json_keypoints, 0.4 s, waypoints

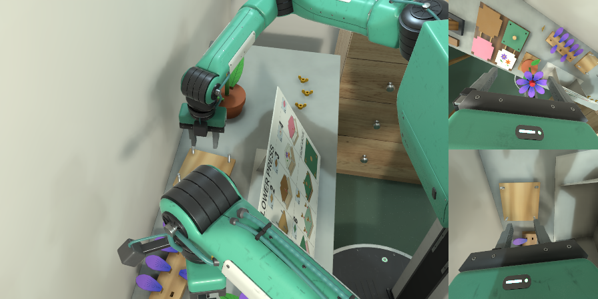R 557 -278 173, -2 -4 -100, -96 27 1, 46. L 600 242 463, 0 0 -100, 0 -100 0, 110. Base. Camera 614 553 1143, -8 -63 -77, -99 13 0
{"right": {"points": [559.7, -272.5, 293.0, 589.0, -286.6, 172.9, 525.7, -268.7, 173.4]}, "left": {"points": [600.6, 242.2, 583.1, 600.3, 177.3, 463.0, 600.3, 307.3, 463.2]}, "base": [0.0, 0.0, 0.000]}

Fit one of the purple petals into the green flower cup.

{"right": {"points": [603.3, -195.5, 244.2, 634.6, -185.2, 124.2, 580.0, -221.7, 124.8]}, "left": {"points": [600.6, 242.7, 582.9, 600.3, 177.7, 462.9, 600.2, 307.7, 462.9]}, "base": [0.0, -0.1, 0.000]}
